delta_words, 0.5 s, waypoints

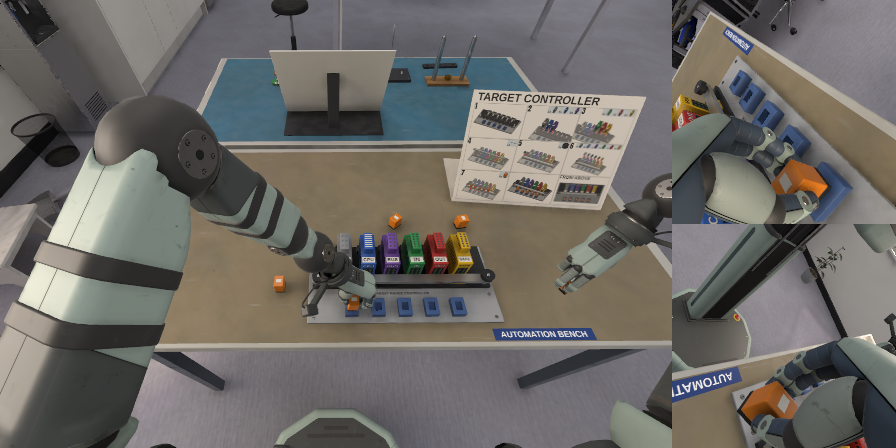R 439 519 258, -1 100 1, -87 0 -50, 17, tips 13 25 104, 20 54 105, 5 54 105, -8 36 47. L 39 618 260, -11 99 4, -99 -11 4, 17, tips 14 -24 105, 20 -53 105, 5 -53 106, -8 -36 46. Base. Head 0 53. Camera 1493, 0 80 60, 100 0 0

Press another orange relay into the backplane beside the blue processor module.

R right 0 tipaway 0 close 15t502516495i499492497m500492496r500500500 L left 6 down 2 near 1 tipright 8 close 15t502483495i499509497m499509497r500500500 B500500500
